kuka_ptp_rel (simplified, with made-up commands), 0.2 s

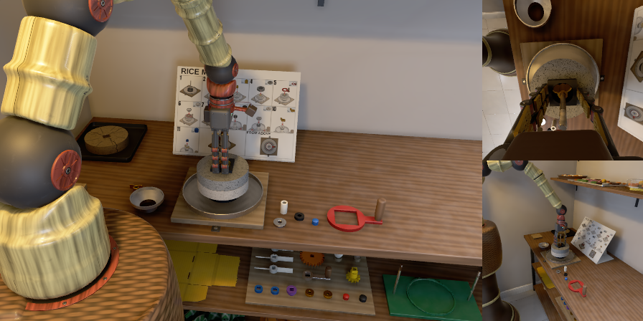R joints 28 35 35 74 0 36 -105, 591 -296 136, 0 0 -100, 98 -22 0, 61. Torso joints 397. Base. Camera -502 -225 840, 84 -9 -54, -11 -99 1

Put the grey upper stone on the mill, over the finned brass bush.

PTP_REL {A1 -0.03, A2 0.28, A3 -0.05, A4 -0.24, A5 -0.01, A6 0.05, A7 0.03}
GRIP(77.6)
